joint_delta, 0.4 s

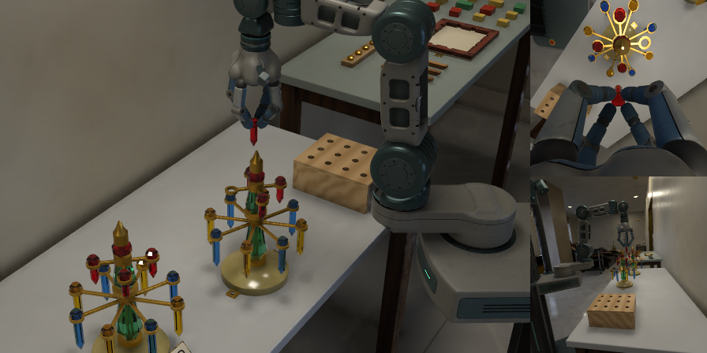R joints 1 24 -1 95 3 86 9, 515 -145 349, 1 -1 -100, 80 -60 1, 18, tips 0 -19 157, 18 0 157, 0 18 157, -19 0 157. Torso joints 580. Base. Camera 561 1347 1142, -4 -85 -53, -100 4 2

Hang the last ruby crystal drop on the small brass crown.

R427466546488480468589485t500505498i492500496m500492496r508500496 B500500500
